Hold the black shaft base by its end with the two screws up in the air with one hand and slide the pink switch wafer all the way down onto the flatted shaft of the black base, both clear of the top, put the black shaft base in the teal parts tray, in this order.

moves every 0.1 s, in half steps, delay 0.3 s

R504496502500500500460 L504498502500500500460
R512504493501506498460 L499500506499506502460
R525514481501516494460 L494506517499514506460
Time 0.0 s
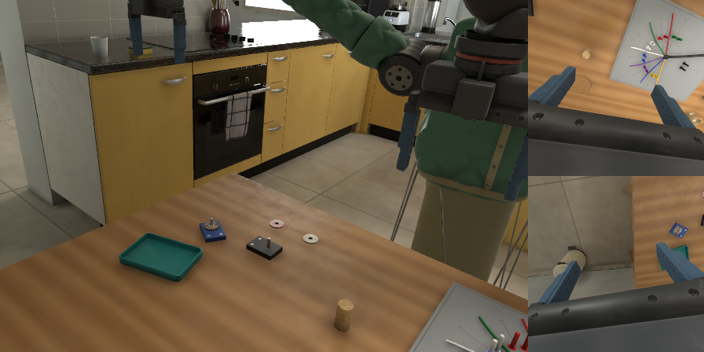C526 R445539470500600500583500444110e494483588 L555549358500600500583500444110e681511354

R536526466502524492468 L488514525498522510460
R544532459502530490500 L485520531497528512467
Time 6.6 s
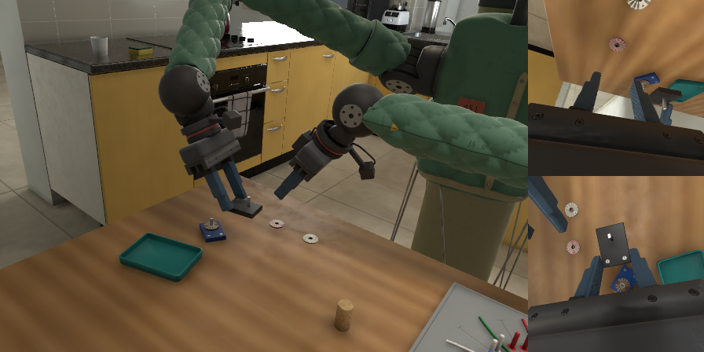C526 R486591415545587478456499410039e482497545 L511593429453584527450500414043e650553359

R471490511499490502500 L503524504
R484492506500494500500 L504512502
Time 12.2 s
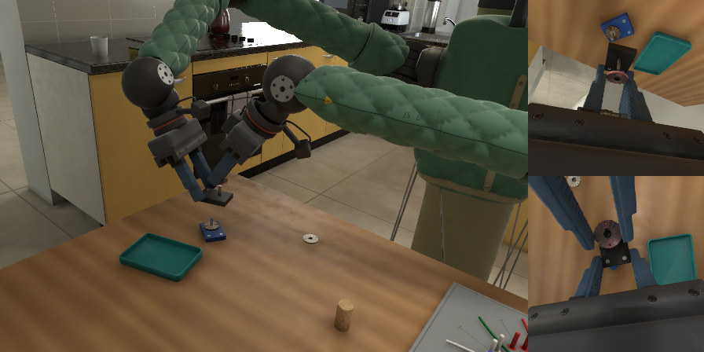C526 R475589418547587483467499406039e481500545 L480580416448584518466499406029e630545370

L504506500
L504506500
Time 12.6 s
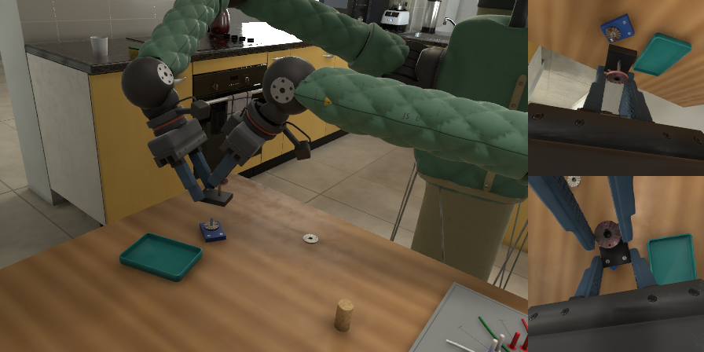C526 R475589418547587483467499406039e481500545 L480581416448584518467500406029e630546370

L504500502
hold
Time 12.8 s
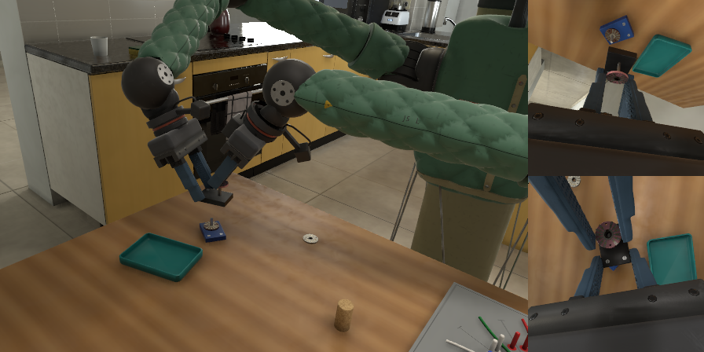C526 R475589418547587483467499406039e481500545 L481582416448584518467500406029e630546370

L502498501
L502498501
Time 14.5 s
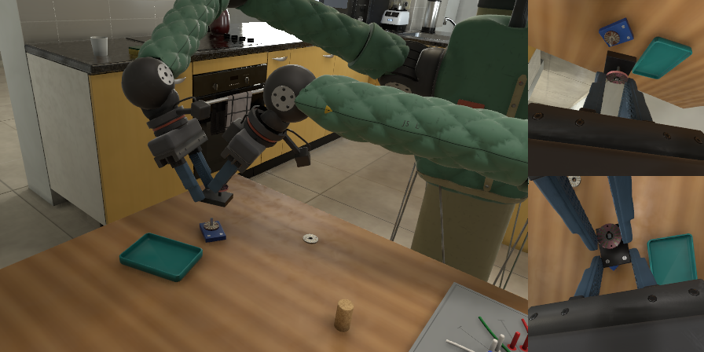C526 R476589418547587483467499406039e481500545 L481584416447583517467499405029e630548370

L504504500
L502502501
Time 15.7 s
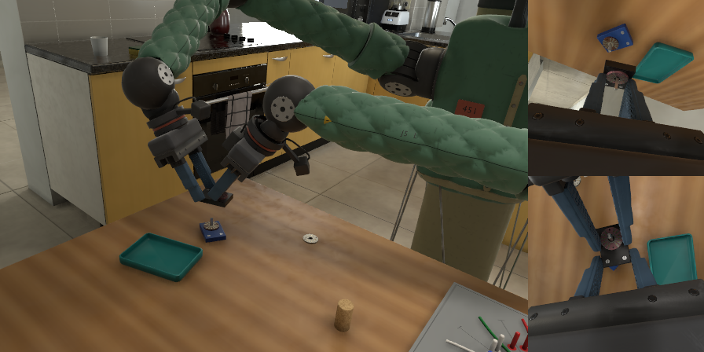C526 R475589418547587483467499406040e481500545 L481587416447583517467499406039e631550369

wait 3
L512482499
L522468495
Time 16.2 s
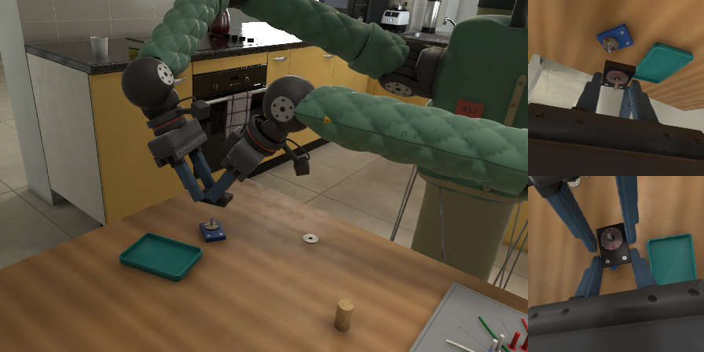C526 R475589418547587483467499406039e481500545 L480587416447583517467499406040e631550369

Re497510479 L539452487e522482486
R501494498 L554444484
R490494489 L558442481
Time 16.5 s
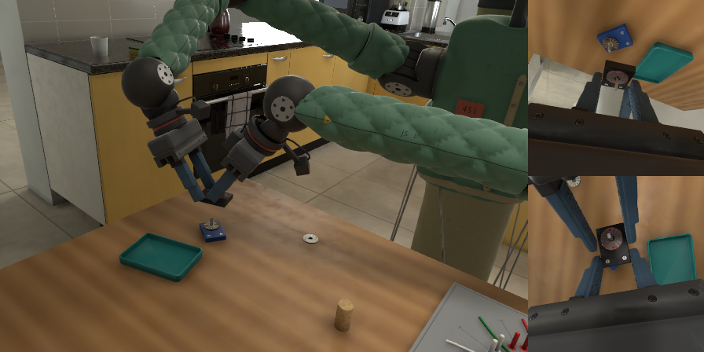C526 R475590418547587483467499406039e481500545 L482586416447583517467499406040e632549368

R476498475500502500500 L552448483
R457502460500504500500 L542458487
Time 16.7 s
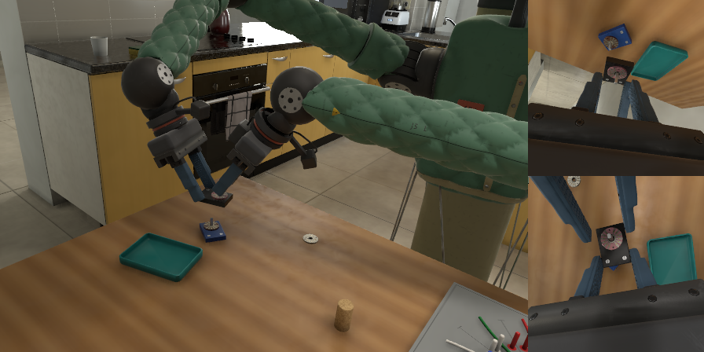C526 R475590418547587483467499406039e481500545 L484582415447583517467498406040e634547367

R443504447498504499500 L534468489
R441512443499504497500 L520480494
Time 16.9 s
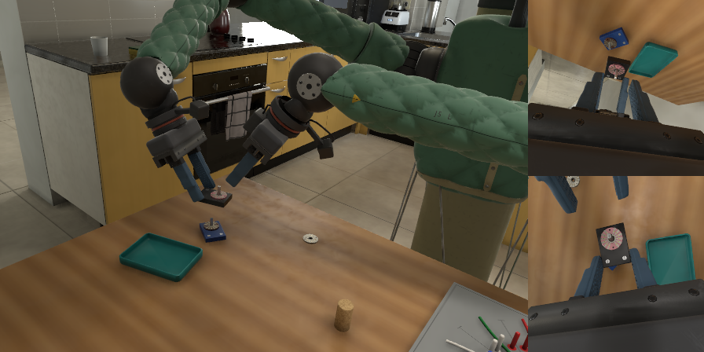C526 R474589416547587483467499406039e481501542 L492575412447583517467498406040e641543363

R445522448500504500500 L510488498
R456530457500504500500
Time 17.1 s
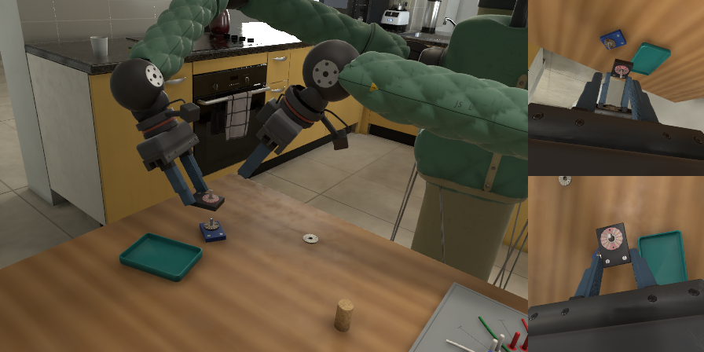C526 R469590412547587482465500406039e480502535 L495571411447583517467498406040e644542361

R470532470498504499500 L503496504
R482528483
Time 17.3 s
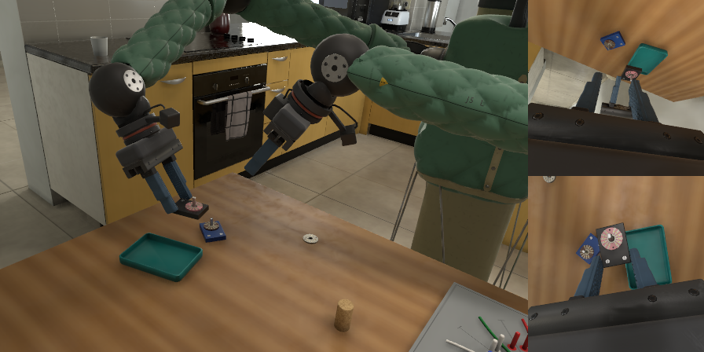C526 R462592406548586482464500407039e480506528 L497570410447583517467499406040e645541361

R490522489
R496510494
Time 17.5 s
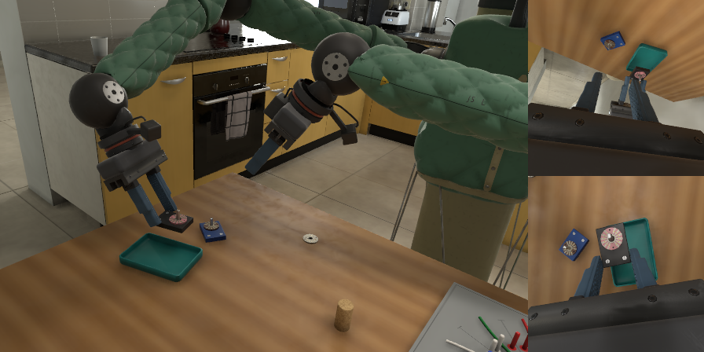C526 R457596402548586481463500407039e480509523 L497570410447583517467499406040e645541361

hold
hold
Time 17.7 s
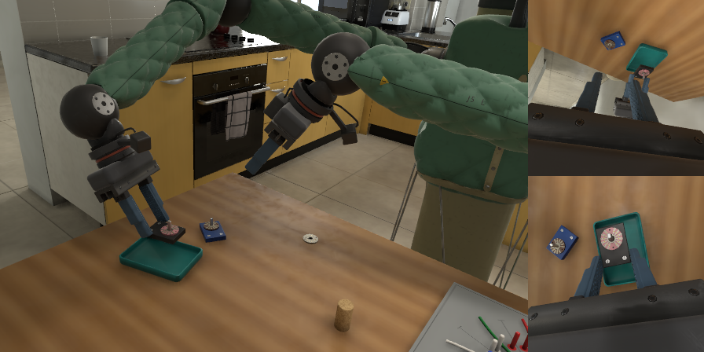C526 R456599400548586480462500408039e480511521 L497570410447583517467499406040e645541361

hold
hold
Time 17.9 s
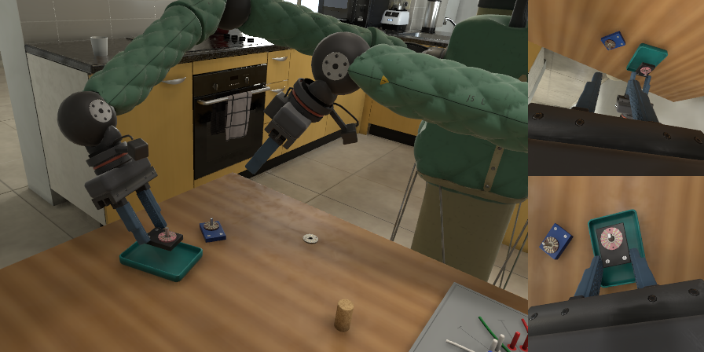C526 R455601399548586480462500408039e480511520 L497570410447583517467499406040e645541361

hold
R501496503
hold
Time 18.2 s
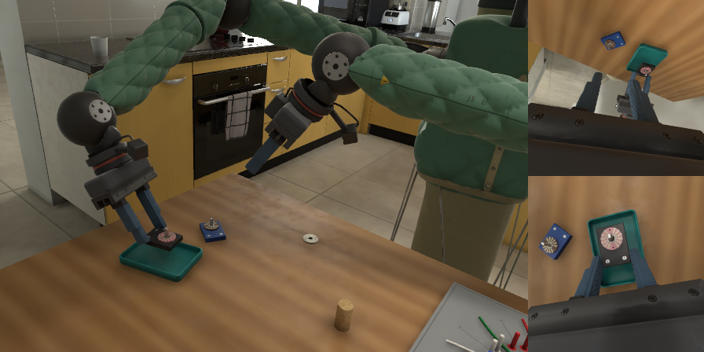C526 R455600399548586480462500408039e480511520 L497570410447583517467499406040e645541361

hold
R503494504
hold
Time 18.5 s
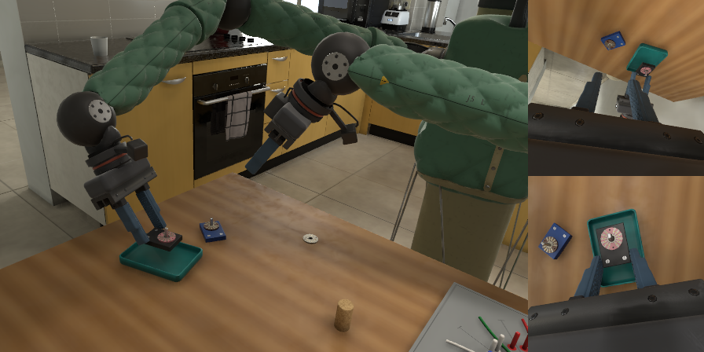C526 R455601399548586480462500408039e480511520 L497570410447583517467499406040e645541361

R502496501
R503506499
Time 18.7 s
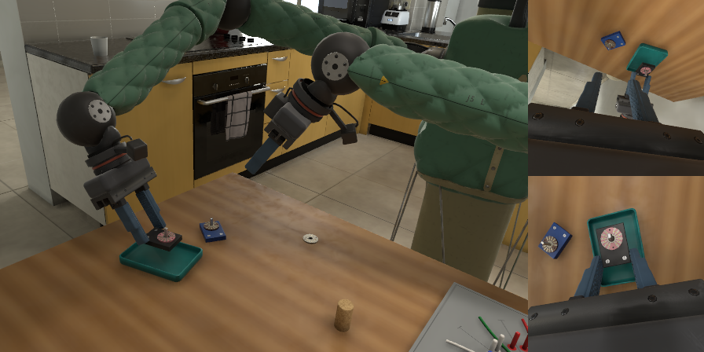C526 R455601399548586480462500408039e480511521 L497570410447583517467499406040e645541361

R505518498
R504524500500502500500e501522465
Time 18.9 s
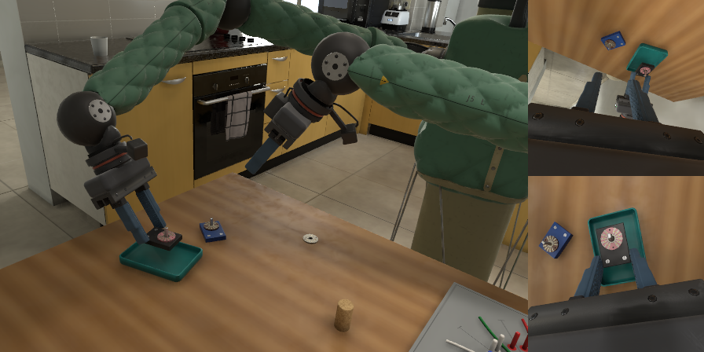C526 R455601400548586480462500408039e480511521 L497570410447583517467499406040e645541361

R503522499e505516462
R503516499e505514465
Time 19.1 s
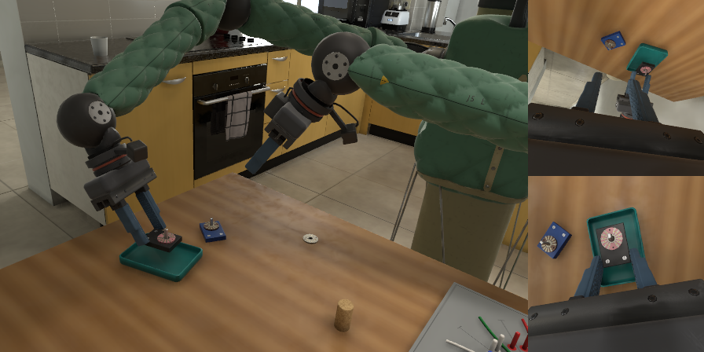C526 R455603399548586480462500408039e480512520 L497570410447583517467499406040e645541361

R504512500e505516467
R504508502
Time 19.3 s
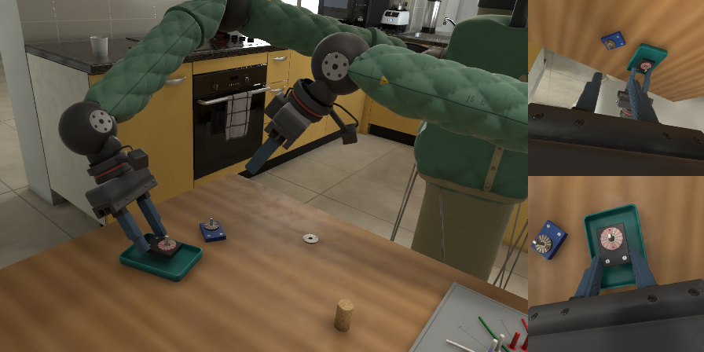C526 R455606399548586480461500408039e480512519 L497570410447583517467499406040e645541361

R504504502
hold
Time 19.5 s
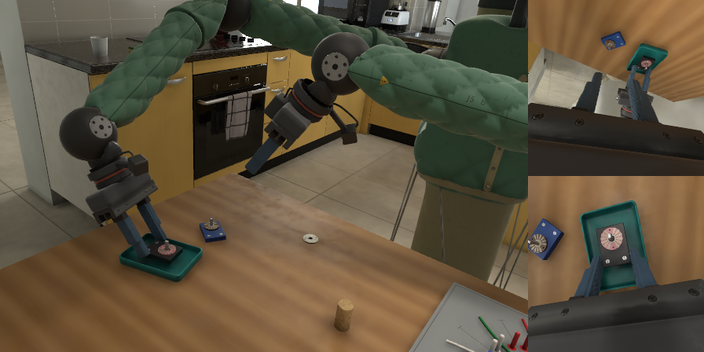C526 R455607399547586480461500408039e480512518 L497570410447583517467499406040e645541361

R502498501
hold
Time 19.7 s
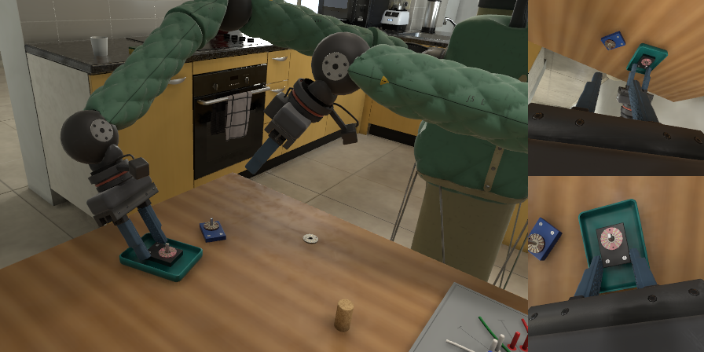C526 R455609399547586480461500408039e481512517 L497570410447583517467499406040e645541361

hold
hold
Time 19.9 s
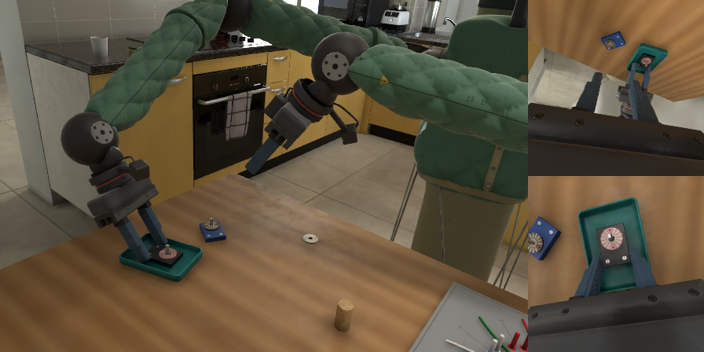C526 R455609399547586480461500408039e481512517 L497570410447583517467499406040e645541361

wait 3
R504494500
hold
hold
R502496501
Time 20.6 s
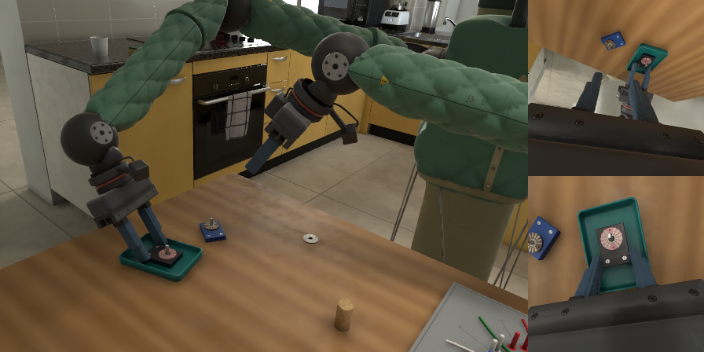C526 R455609399548586480461500408039e481512517 L497570410447583517467499406040e645541361

R502496501500500500510
R502496501500500500507
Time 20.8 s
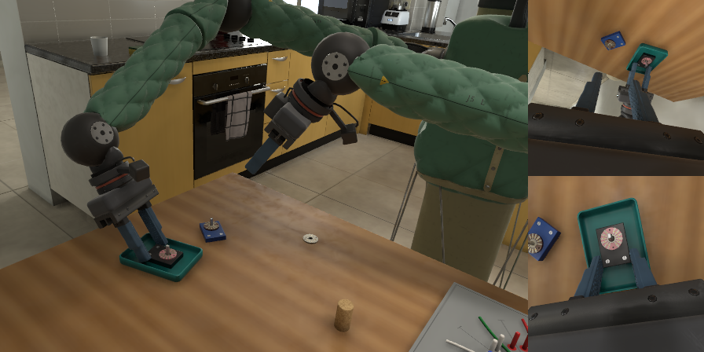C526 R455609399547586480461500408039e481512517 L497570410447583517467499406040e645541361

hold
hold
R504488502
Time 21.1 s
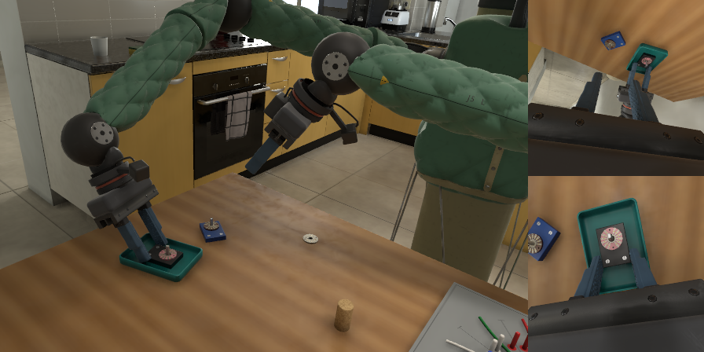C526 R455609399548586480461500408041e481512517 L497570410447583517467499406040e645541361

R502474501e501514489
R496454505e499512493
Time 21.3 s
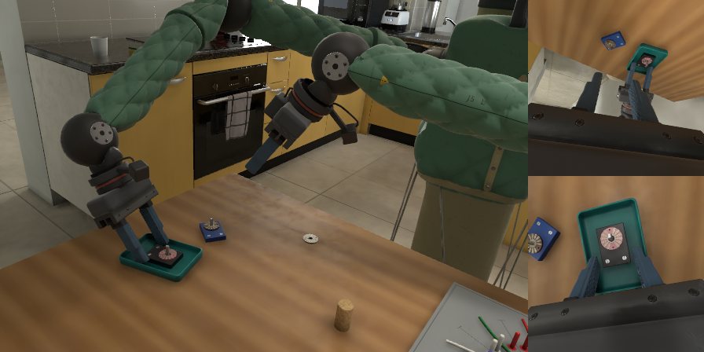C526 R455609399548586480461500408046e481512517 L497570410447583517467499406040e645541361

R487438509e498508495 Le491504505
R479430512e496514500
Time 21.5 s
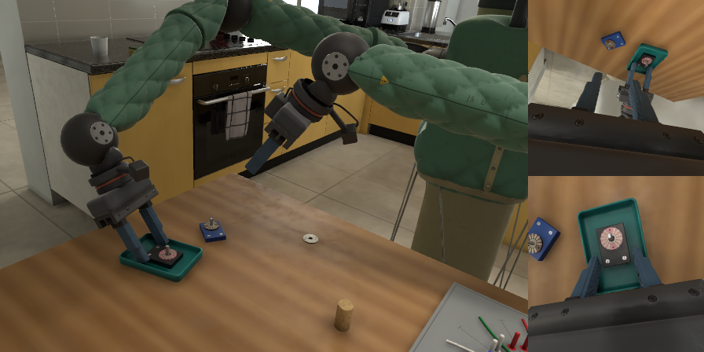C526 R455608399548586480461500408046e481512518 L497570410447583517467499406040e645541361

R474428512e495518497
R474440512e498514490
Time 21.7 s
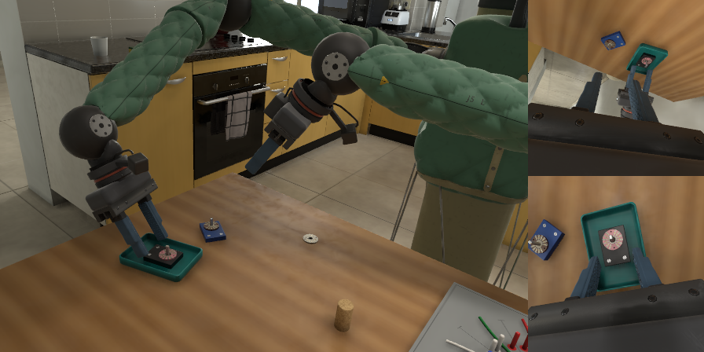C526 R454603399548586480461500408046e480511520 L497570410447583517467499406040e645541361

R480450510e502506481
R486464507e502508477
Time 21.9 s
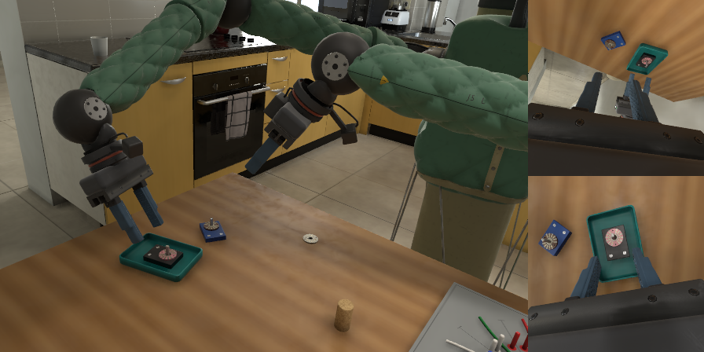C526 R452598400547586480461500408046e480511521 L497570410447583517467499406040e645540361

hold
hold
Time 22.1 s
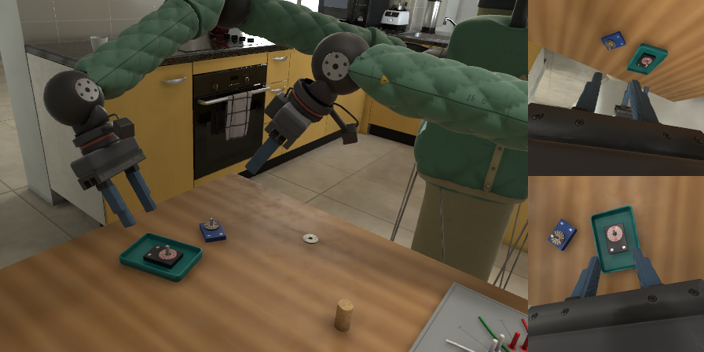C526 R449592401548586480461500408046e480511523 L497570411447583517467499406040e645541361

R504498502
hold
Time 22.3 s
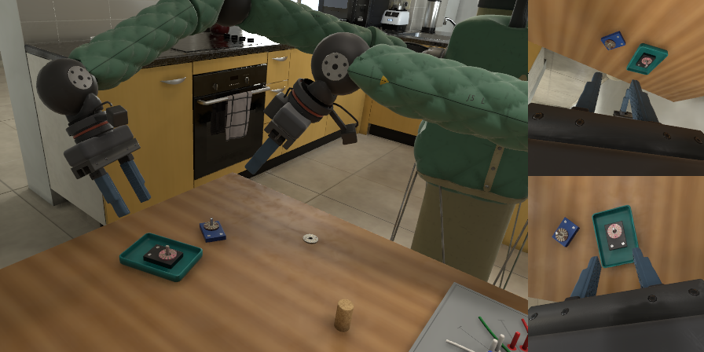C526 R447588402547586480461500408046e480509523 L497570410447583517467499406040e645540361

hold
hold
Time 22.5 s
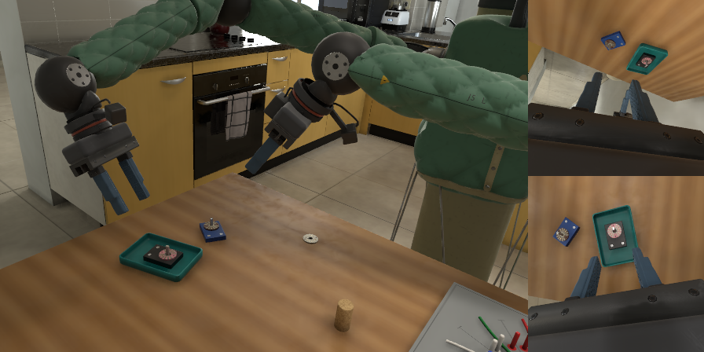C526 R447588402548586480461500408046e480509523 L497570410447583517467499406040e645540361

hold
hold
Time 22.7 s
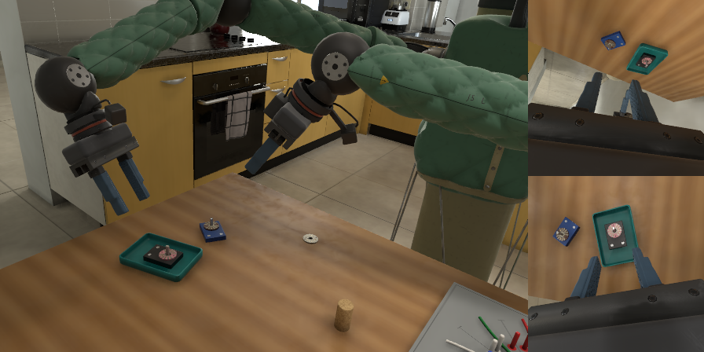C526 R447588402548586480461500408046e480509523 L497570410447583517467499406040e645540361

hold
hold
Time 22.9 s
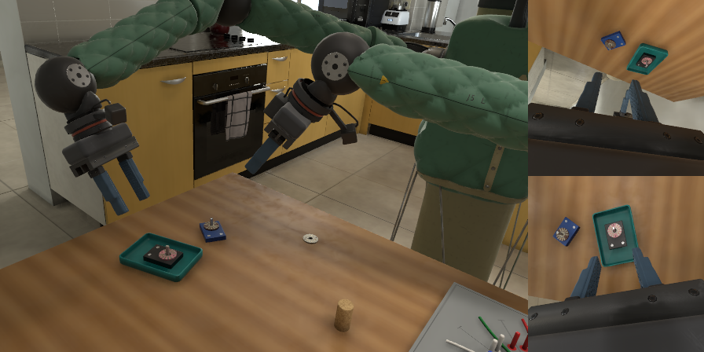C526 R447588402548586480461500408046e480509523 L497570411447583517467499406040e645540361

hold
hold
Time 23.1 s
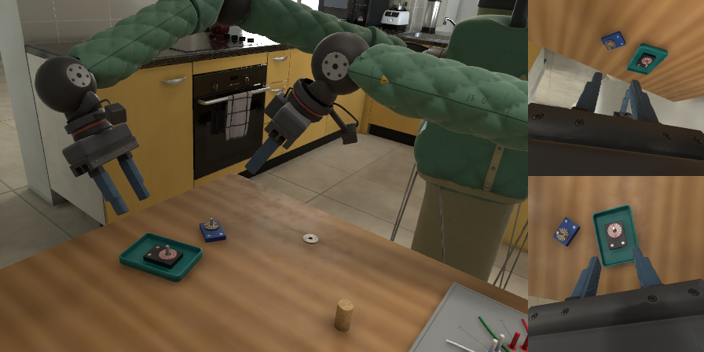C526 R447588402548586480461500408046e480509523 L497570410447583517467499406040e645540361

hold
hold
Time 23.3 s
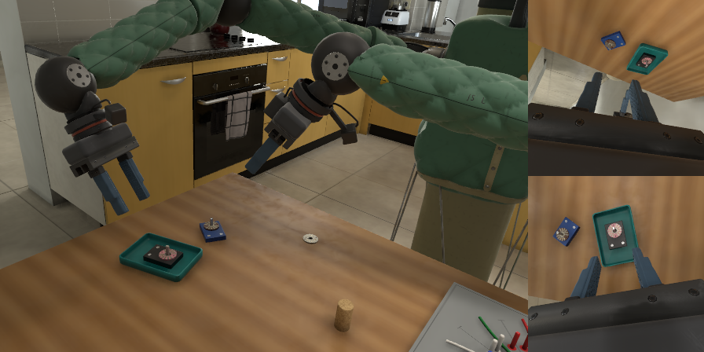C526 R447588402548586480461500408046e480509523 L497570410447583517467499406040e645540361

done
